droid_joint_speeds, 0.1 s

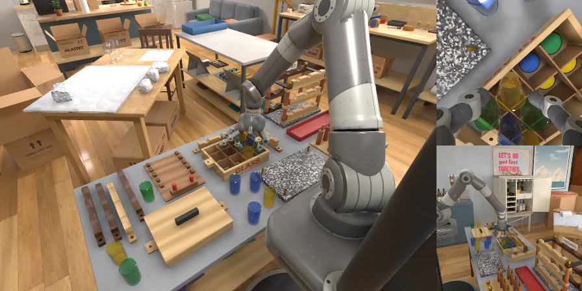R joints 35 35 24 112 -32 42 -52, 550 -129 114, 2 1 -100, 74 67 2, 57, tips 0 -41 176, 30 125 157, 0 39 178, -30 125 157. Torso joints 797. Base. Camera -80 447 784, 66 -43 -62, -56 -82 -3

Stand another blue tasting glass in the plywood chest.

[-0.08, -0.47, -0.04, 0.68, 0.26, -0.35, 0.66, 0.63, 0.000, 0.000, 0.000, 0.000, 0.000, 0.000, 0.000, 0.000, 0.000, 0.000, 0.000, 0.000, 0.000, 0.000, 0.000, 0.00]
